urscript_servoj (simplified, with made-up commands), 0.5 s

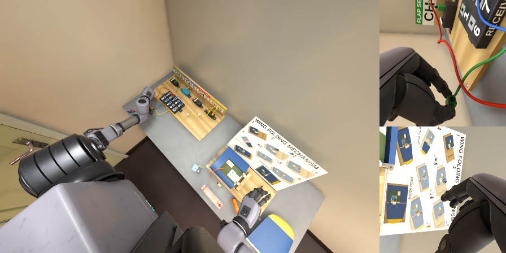R joints -40 17 137 153 31 161, 343 -266 205, 60 -62 -51, 78 60 17, 96, tips 15 -12 123, 26 105 124, 5 106 125, -16 106 122, -40 102 103. L joints -16 37 72 -43 -33 47, 365 665 82, -3 74 -67, -98 -14 -11, 3, tips 16 -33 125, 21 -58 126, 5 -45 63, -12 -42 56, -28 -40 51. Torso joints 716. Base. Head 46 69. Camera 199 40 873, 25 26 -93, 72 -70 0
right: servoj([-0.7019, 0.3031, 2.3996, 2.6642, 0.5429, 2.8068])
right: rq_move(0)
right: set_thumb([0.015, -0.012, 0.123])
right: set_index([0.026, 0.105, 0.124])
right: set_middle([0.005, 0.106, 0.125])
right: set_ring([-0.016, 0.106, 0.122])
right: set_little([-0.040, 0.102, 0.103])
left: servoj([-0.2807, 0.6380, 1.2526, -0.7449, -0.5735, 0.8181])
left: rq_move(247)
left: set_thumb([0.016, -0.033, 0.125])
left: set_index([0.021, -0.058, 0.126])
left: set_middle([0.005, -0.045, 0.063])
left: set_ring([-0.012, -0.042, 0.056])
left: set_little([-0.028, -0.040, 0.051])
set_torso([0.716])
set_base([0.000, 0.000, 0.0000])
set_head([0.8008, 1.1983])

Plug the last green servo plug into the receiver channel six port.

right: servoj([-0.7021, 0.3020, 2.3997, 2.6634, 0.5427, 2.8062])
left: servoj([-0.2939, 0.6521, 1.2883, -0.7085, -0.5965, 0.7929])
left: rq_move(255)
left: set_thumb([0.018, -0.043, 0.122])
left: set_index([0.020, -0.049, 0.122])
left: set_little([-0.027, -0.039, 0.051])
set_base([0.000, 0.000, -0.0004])
